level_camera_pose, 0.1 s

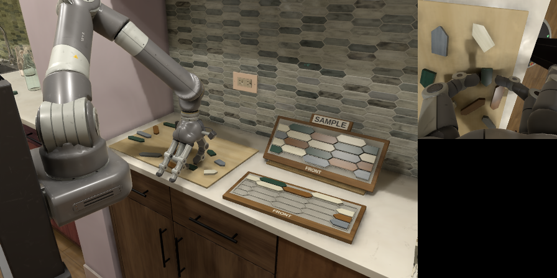R -83 599 1052, -4 100 -4, -62 -5 -78, 30, tips 0 -28 158, 30 124 157, 0 25 160, -30 124 158. Base. Camera 620, -1 43 90, 100 3 0
R479650513496600496438495422030t500500500i500500500m500500500r500500500 B500500500

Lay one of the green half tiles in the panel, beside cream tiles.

R479651513497600496438495422023t500503500m500495500r500501500
